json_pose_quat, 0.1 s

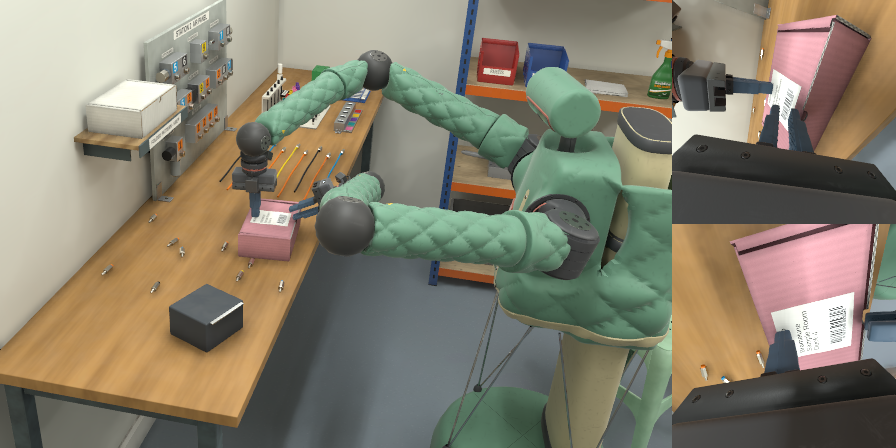R 832 8 80, -4 0 -100, -100 -3 4, 0. L 723 5 91, 90 2 -44, -44 -1 -90, 14. Base. Camera 460 1754 990, 8 -88 -46, -99 -12 6
{"right": {"position": [0.832, 0.008, 0.080], "rotation": [0.014, 0.716, -0.698, -0.012], "gripper": 0.000}, "left": {"position": [0.723, 0.005, 0.091], "rotation": [0.379, -0.608, 0.591, -0.370], "gripper": 0.014}, "base": [0.000, 0.000, 0.000]}

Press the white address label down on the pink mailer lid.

{"right": {"position": [0.832, 0.007, 0.077], "rotation": [0.015, 0.716, -0.698, -0.012]}, "left": {"position": [0.703, 0.004, 0.082], "rotation": [0.380, -0.608, 0.591, -0.370], "gripper": 0.011}}
